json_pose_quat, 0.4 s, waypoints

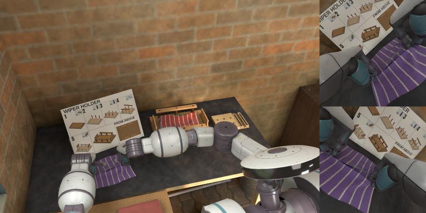R 762 397 24, 0 0 -100, 99 13 0, 0, tips 16 48 151, 30 61 155, 6 71 153. L 761 574 26, 0 1 -100, -99 15 0, 0, tips 20 -45 151, 31 -55 152, 7 -62 152. Base. Camera -266 565 1261, 73 -26 -63, -35 -94 -1
{"right": {"position": [0.762, 0.397, 0.024], "rotation": [0.001, 0.660, 0.752, 0.001], "gripper": 0.000, "thumb": [0.016, 0.048, 0.151], "index": [0.030, 0.061, 0.155], "middle": [0.006, 0.071, 0.153]}, "left": {"position": [0.761, 0.574, 0.026], "rotation": [0.003, -0.651, 0.759, 0.001], "gripper": 0.000, "thumb": [0.020, -0.045, 0.151], "index": [0.031, -0.055, 0.152], "middle": [0.007, -0.062, 0.152]}, "base": [0.000, 0.000, 0.000]}

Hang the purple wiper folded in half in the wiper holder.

{"right": {"position": [0.761, 0.397, 0.037], "thumb": [0.024, 0.066, 0.145], "index": [0.029, 0.044, 0.147], "middle": [0.006, 0.068, 0.151]}, "left": {"position": [0.761, 0.574, 0.039], "thumb": [0.023, -0.060, 0.146], "index": [0.029, -0.045, 0.148], "middle": [0.007, -0.059, 0.151]}}
